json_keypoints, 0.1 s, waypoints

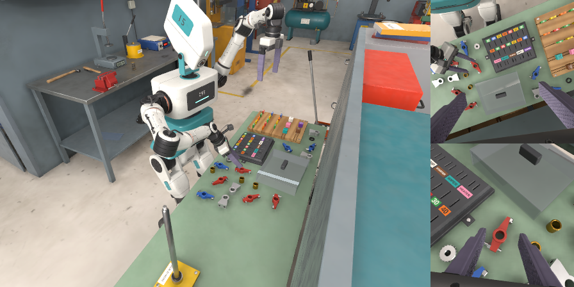R 385 4 76, 40 43 -81, 74 -68 0, 58. L 403 178 500, 0 0 -100, 0 100 0, 128. Base. Camera 944 -860 917, -52 63 -58, 77 64 0
{"right": {"points": [337.7, -47.4, 173.7, 356.7, 30.1, 76.0, 414.0, -22.5, 76.3]}, "left": {"points": [402.6, 178.3, 619.8, 402.7, 252.3, 499.8, 402.8, 104.3, 499.8]}, "base": [0.0, 0.0, 0.000]}

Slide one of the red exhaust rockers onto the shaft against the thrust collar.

{"right": {"points": [337.2, -44.8, 172.9, 356.8, 33.2, 75.7, 413.8, -19.8, 75.8]}, "left": {"points": [402.8, 178.0, 620.1, 402.8, 251.9, 500.0, 402.9, 103.9, 500.1]}, "base": [0.4, 0.0, 0.001]}
